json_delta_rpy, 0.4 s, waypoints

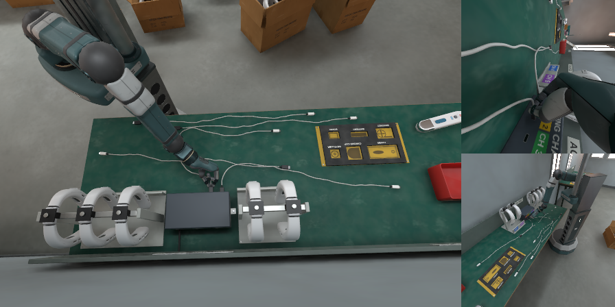R 128 620 35, 56 45 -70, -63 78 0, 0, tips 18 39 123, 17 54 125, 6 44 65. Base. Camera 231 823 989, -26 -21 -94, -56 83 -3

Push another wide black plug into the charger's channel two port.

{"arm": {"position": {"x": 15.4, "y": 8.5, "z": -0.5}, "rotation": {"roll": 0.3, "pitch": -0.1, "yaw": -1.0}, "thumb": {"thumb_x": -1.8, "thumb_y": 6.5, "thumb_z": -1.8}, "index": {"index_x": 0.9, "index_y": -8.9, "index_z": -2.9}, "middle": {"middle_x": 0.0, "middle_y": 1.0, "middle_z": -2.5}}, "base": {"forward": -0.1, "left": 0.0, "turn_left": 0.0}}
